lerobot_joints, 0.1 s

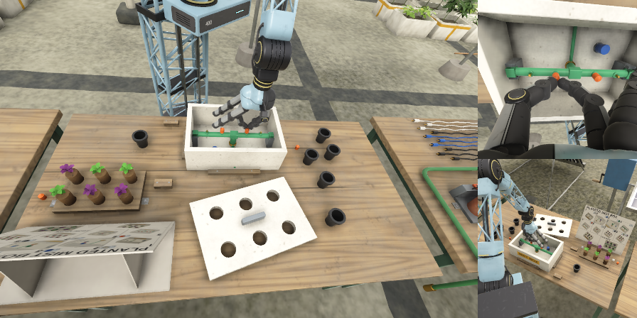R joints 8 40 -20 117 19 29 95, 569 -250 134, -7 -4 -100, -72 -69 8, 0, tips 0 -12 176, 30 125 157, 0 10 178, -30 122 159. Torso joints 581. Camera 859 -771 716, -30 51 -81, 77 63 12
{"j1.pos": 7.7, "j2.pos": 40.0, "j3.pos": -20.4, "j4.pos": 116.5, "j5.pos": 19.0, "j6.pos": 29.2, "j7.pos": 95.2, "grip.pos": 0, "thumb_x.pos": 0.0, "thumb_y.pos": -11.7, "thumb_z.pos": 175.8, "index_x.pos": 30.3, "index_y.pos": 124.7, "index_z.pos": 157.0, "middle_x.pos": 0.0, "middle_y.pos": 10.2, "middle_z.pos": 178.3, "ring_x.pos": -30.3, "ring_y.pos": 122.3, "ring_z.pos": 159.2, "t1.pos": 581.3}

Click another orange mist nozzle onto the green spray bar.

{"j1.pos": 7.7, "j2.pos": 40.0, "j3.pos": -20.4, "j4.pos": 116.5, "j5.pos": 19.0, "j6.pos": 29.2, "j7.pos": 95.2, "grip.pos": 0, "thumb_x.pos": 0.0, "thumb_y.pos": -3.7, "thumb_z.pos": 172.8, "index_x.pos": 30.3, "index_y.pos": 122.7, "index_z.pos": 159.0, "middle_x.pos": 0.0, "middle_y.pos": -3.8, "middle_z.pos": 172.3, "ring_x.pos": -30.3, "ring_y.pos": 123.3, "ring_z.pos": 158.2, "t1.pos": 581.3}
